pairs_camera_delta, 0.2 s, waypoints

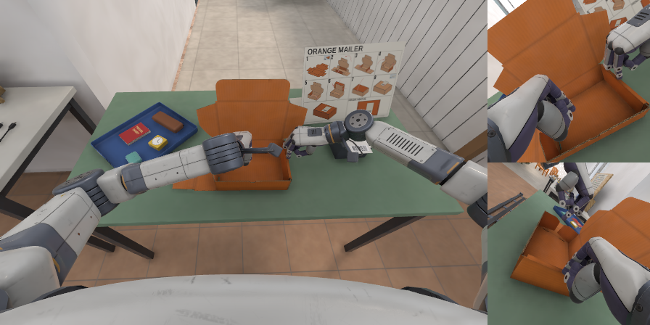R 156 -23 671, -34 51 79, -93 -31 -20, 0, tips 21 44 81, 17 47 124, 6 44 74, -10 40 66, -22 39 60. L 15 -15 609, 19 49 85, -5 87 -49, 0, tips 21 -44 80, 17 -48 125, 6 -44 74, -10 -41 66, -22 -39 60. Base. Head 0 55. Camera 1404, 0 -58 -81

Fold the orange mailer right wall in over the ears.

R: position x=+0 y=+3 z=+5 rotation rx=-0.3 ry=+0.3 rz=-0.2 thumb thumb_x=+0 thumb_y=+0 thumb_z=+0 index index_x=+0 index_y=+1 index_z=+0 middle middle_x=+0 middle_y=+0 middle_z=+1 ring ring_x=+0 ring_y=+0 ring_z=+0 little little_x=+1 little_y=+0 little_z=+0 | L: position x=-51 y=-13 z=+0 rotation rx=-7.8 ry=+2.8 rz=-5.1 thumb thumb_x=+0 thumb_y=+0 thumb_z=+0 index index_x=+0 index_y=-1 index_z=+0 middle middle_x=+0 middle_y=+0 middle_z=+0 ring ring_x=+0 ring_y=+0 ring_z=+1 little little_x=+0 little_y=+0 little_z=+0 | base forward=+0 left=+0 turn_left=+0.1
